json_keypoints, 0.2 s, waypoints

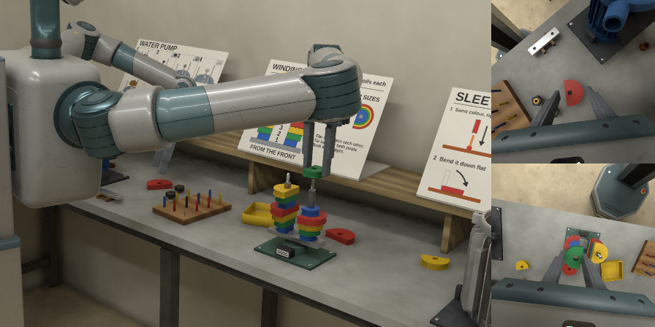R 596 -280 232, 0 0 -100, -28 96 0, 41. L 545 371 67, -28 8 -96, 29 96 -1, 66. Base. Camera -483 -1405 707, 58 76 -29, 80 -60 5
{"right": {"points": [596.9, -279.1, 351.7, 605.0, -308.7, 231.7, 587.9, -250.4, 231.6]}, "left": {"points": [578.8, 361.4, 181.7, 557.1, 412.3, 66.8, 532.3, 329.5, 67.3]}, "base": [0.0, 0.0, 0.000]}

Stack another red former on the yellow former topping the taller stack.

{"right": {"points": [596.5, -279.2, 346.5, 602.2, -304.2, 226.6, 589.5, -254.9, 226.5]}, "left": {"points": [578.4, 363.8, 174.6, 556.4, 414.8, 59.8, 532.4, 331.9, 60.0]}, "base": [0.1, 0.1, 0.000]}
